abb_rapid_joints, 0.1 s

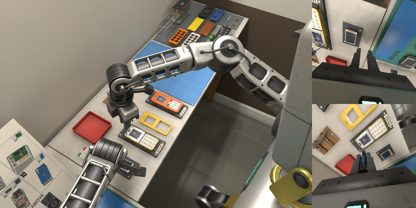R joints 109 -2 -110 61 -64 82 163, 500 40 107, 0 0 -100, -97 25 0, 16. L joints 114 49 -117 118 91 -67 80, 426 178 61, 20 -7 -98, -22 97 -11, 20. Torso joints 303. Base. Camera 160 307 759, 38 -48 -79, -76 -65 3
T_ROB_R: MoveAbsJ [108.8,-1.8,-109.8,61.4,-63.6,82.0,162.6], vmax, fine, tool0;
T_ROB_R: g_MoveTo 15.8;
T_ROB_L: MoveAbsJ [114.1,48.8,-117.2,117.8,91.0,-67.2,80.2], vmax, fine, tool0;
T_ROB_L: g_MoveTo 20.1;
Set_torso [303.2];
Set_base [0.0,0.0,0.0];

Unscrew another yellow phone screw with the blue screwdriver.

T_ROB_R: MoveAbsJ [107.5,-1.8,-109.1,61.3,-65.2,82.4,151.0], vmax, fine, tool0;
T_ROB_R: g_MoveTo 0.0;
T_ROB_L: MoveAbsJ [114.0,48.7,-117.2,117.6,91.1,-67.2,80.0], vmax, fine, tool0;
Set_base [-0.1,0.0,0.0];
